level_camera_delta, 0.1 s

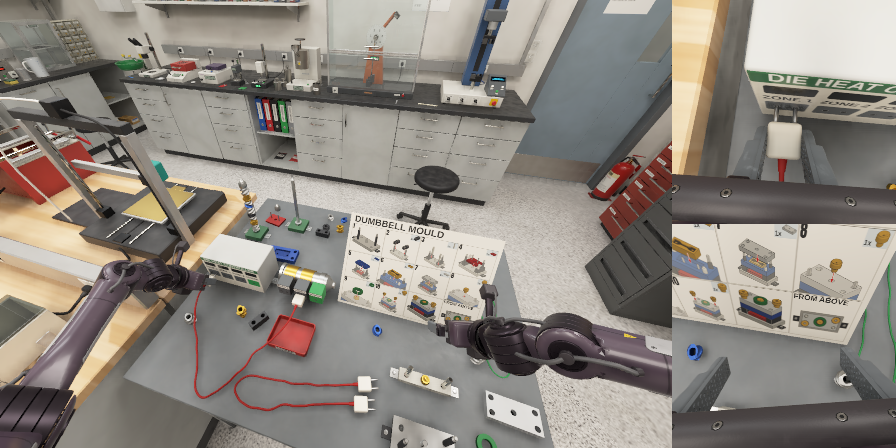R 294 605 277, 2 84 54, 100 0 -4, 110. L -423 699 476, 15 85 51, 96 0 -28, 32. Base. Camera 756, 0 68 73, 100 0 0

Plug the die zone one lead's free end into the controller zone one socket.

R500500500 L502499508501501500469 B500500500
